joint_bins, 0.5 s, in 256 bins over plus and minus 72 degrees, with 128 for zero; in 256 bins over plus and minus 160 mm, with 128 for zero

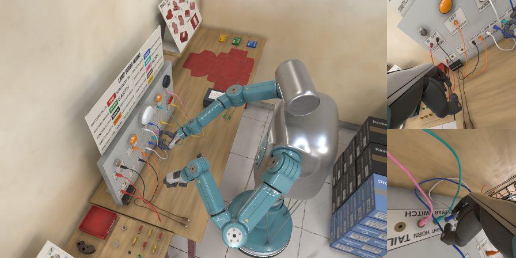R joints 70 3 -93 55 11 -25 -57, 683 46 115, 100 4 -6, -7 70 -71, 14, tips 18 26 108, 17 68 108, 6 43 75. L joints 35 54 -24 124 38 -96 53, 464 322 192, -3 -1 -100, -96 -26 3, 12, tips 17 -28 107, 17 -66 108, 6 -43 74. Torso joints 353. Base. Camera 200 877 1329, 20 -61 -77, -95 -32 0

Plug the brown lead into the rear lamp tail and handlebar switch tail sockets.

137 171 126 193 145 108 126 35 128 129 128 128 128 128 128 128 127 92 137 139 130 111 123 179 31 128 128 128 128 128 128 128 128 128 128 128 128 128
